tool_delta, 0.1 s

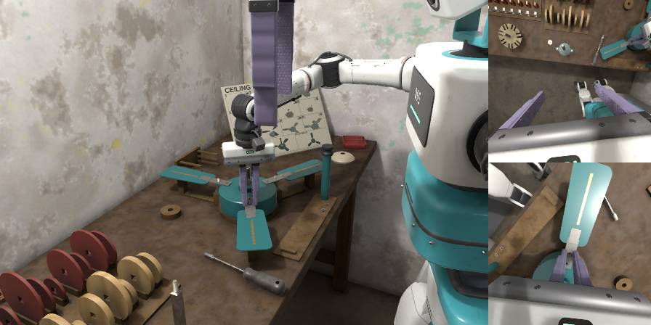R -2 537 939, 0 100 0, -99 0 -15, 16. L 35 133 489, 0 100 0, 22 0 98, 128. Base. Camera 626, -1 41 91, 100 3 0

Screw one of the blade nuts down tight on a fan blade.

R500500500500500442500 L500500500 B500500500
